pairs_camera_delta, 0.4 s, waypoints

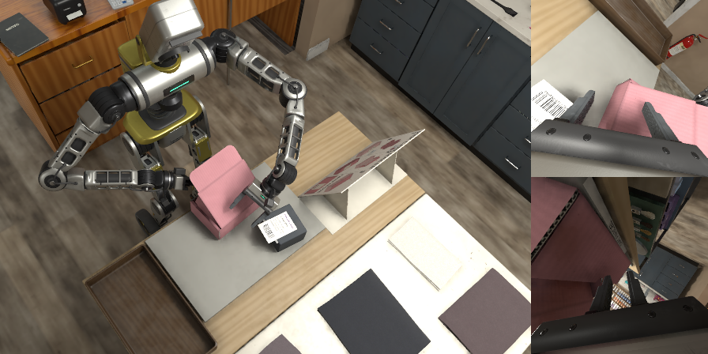R -220 18 1686, 90 5 42, -41 -17 90, 26. L -72 125 1551, -64 66 39, -75 -66 -11, 84. Base. Camera 1546, 9 -50 -86

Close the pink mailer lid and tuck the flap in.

R: position x=+27 y=+16 z=+6 rotation rx=-0.3 ry=-0.1 rz=+3.8 | L: position x=+10 y=-3 z=+0 rotation rx=+9.5 ry=-11.3 rz=-7.2 | base forward=+0 left=+0 turn_left=+0.0
